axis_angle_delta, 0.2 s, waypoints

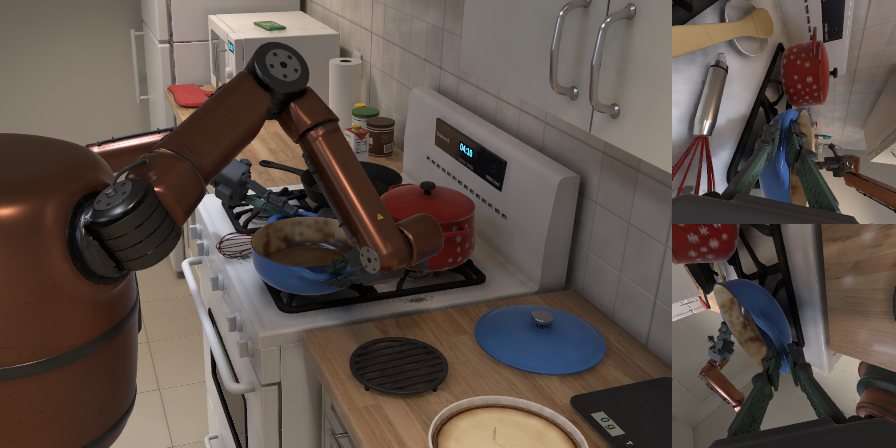R 507 -338 1025, 36 72 -59, -44 -43 -79, 15. L 733 -102 1023, 7 -93 -36, -35 -35 87, 15. Camera -757 -950 1758, 82 40 -41, 44 -90 1

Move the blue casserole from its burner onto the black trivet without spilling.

right position: 0.0 0.0 -0.1; rotation: -0.87 -0.03 0.49 0.8; gripper: 0.0
left position: 0.0 0.0 0.2; rotation: -0.42 -0.59 0.69 0.4; gripper: 0.0
